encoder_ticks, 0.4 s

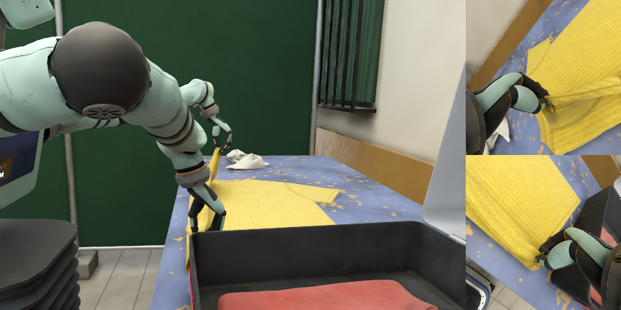R joints 112 46 -98 109 -121 78 -113, 478 -42 64, -35 0 -94, 94 1 -35, 0, tips 13 35 103, 17 48 105, 2 48 104. L joints 46 84 -15 89 109 -96 44, 544 468 150, -19 -1 -98, -98 -1 19, 0, tips 10 -41 101, 18 -45 105, 3 -48 105. Torso joints 169. Base. Camera 484 -682 352, 9 98 -19, 100 -9 2
3323,2575,937,3288,677,2937,762,0,13,35,103,17,48,105,2,48,104,2572,3000,1873,3058,3287,957,2543,0,10,-41,101,18,-45,105,3,-48,105,169,0,0,2048

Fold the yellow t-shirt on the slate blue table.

3300,2554,938,3217,726,2929,694,0,18,67,83,16,25,92,4,36,99,2675,2875,1801,2917,3198,944,2491,0,18,-69,82,16,-23,92,4,-34,98,170,0,0,2048
